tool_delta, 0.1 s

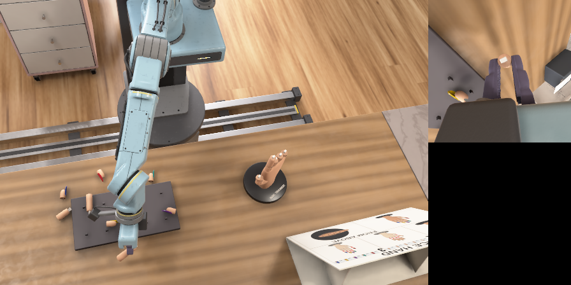R -114 1062 289, 1 85 -53, 6 -53 -84, 15. Base. Camera 1129, 9 87 49, 100 -10 0

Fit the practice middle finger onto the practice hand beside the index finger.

R519499490503518531485
